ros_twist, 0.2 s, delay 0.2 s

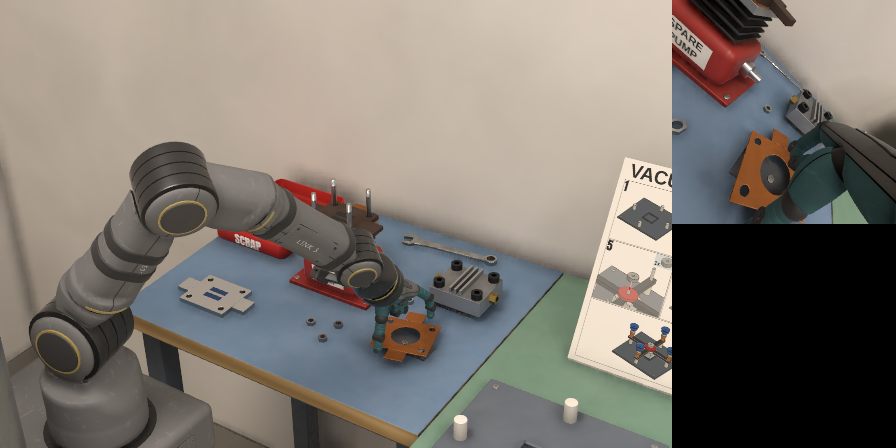R 452 -225 848, 0 0 -100, 99 -13 0, 65, tips 13 -8 104, 17 35 53, 3 103 102. Camera -676 -940 1847, 69 50 -52, 57 -82 -4

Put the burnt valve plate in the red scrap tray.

twist: {linear: {x: 0.000, y: 0.000, z: 0.000}, angular: {x: 0.00, y: 0.00, z: 0.00}}
gripper: {position: 0.065}
thumb: {thumb_x: 0.000, thumb_y: 0.000, thumb_z: 0.000}
index: {index_x: 0.000, index_y: 0.000, index_z: 0.000}
middle: {middle_x: 0.000, middle_y: 0.000, middle_z: 0.000}
